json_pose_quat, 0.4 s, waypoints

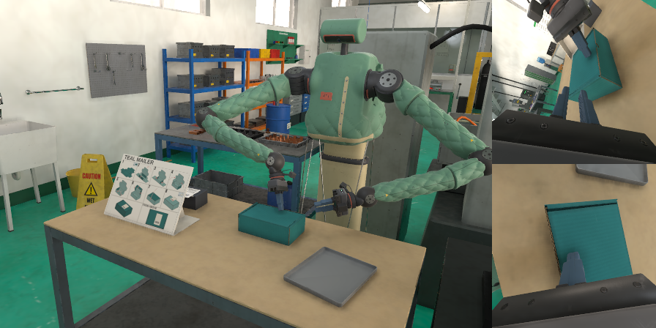R 637 -50 94, 33 34 -88, 94 -2 34, 0. L 629 114 134, 50 -84 -23, -34 6 -94, 20. Base. Camera 2021 574 745, -83 -48 -29, -51 86 2
{"right": {"position": [0.637, -0.050, 0.094], "rotation": [0.001, 0.672, 0.700, 0.243], "gripper": 0.000}, "left": {"position": [0.629, 0.114, 0.134], "rotation": [0.085, -0.305, 0.724, -0.613], "gripper": 0.020}, "base": [0.000, 0.000, 0.000]}

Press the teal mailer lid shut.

{"right": {"position": [0.637, -0.050, 0.091], "rotation": [0.000, 0.672, 0.700, 0.243]}, "left": {"position": [0.629, 0.112, 0.133]}}
